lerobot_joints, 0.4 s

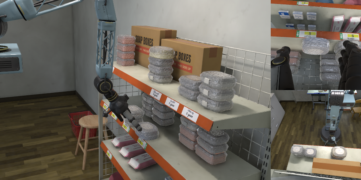R joints 11 64 3 119 -6 -38 -95, 699 -71 99, 58 0 -82, 0 100 0, 152, tips 0 -92 176, 30 90 178, 0 90 178, -30 90 178. Torso joints 826. Camera 121 -1292 690, 42 86 -29, 90 -43 3
{"j1.pos": 11.4, "j2.pos": 63.9, "j3.pos": 3.1, "j4.pos": 119.4, "j5.pos": -5.7, "j6.pos": -38.2, "j7.pos": -95.5, "grip.pos": 100, "thumb_x.pos": 0.0, "thumb_y.pos": -92.4, "thumb_z.pos": 176.0, "index_x.pos": 30.3, "index_y.pos": 90.2, "index_z.pos": 178.2, "middle_x.pos": 0.0, "middle_y.pos": 90.2, "middle_z.pos": 178.2, "ring_x.pos": -30.3, "ring_y.pos": 90.2, "ring_z.pos": 178.2, "t1.pos": 825.5}

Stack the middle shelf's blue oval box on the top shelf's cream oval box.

{"j1.pos": 11.1, "j2.pos": 68.3, "j3.pos": 3.2, "j4.pos": 110.5, "j5.pos": -7.2, "j6.pos": -33.7, "j7.pos": -95.1, "grip.pos": 100, "thumb_x.pos": 0.0, "thumb_y.pos": -92.3, "thumb_z.pos": 176.1, "index_x.pos": 30.3, "index_y.pos": 90.1, "index_z.pos": 178.2, "middle_x.pos": 0.0, "middle_y.pos": 90.1, "middle_z.pos": 178.2, "ring_x.pos": -30.3, "ring_y.pos": 90.1, "ring_z.pos": 178.2, "t1.pos": 826.1}
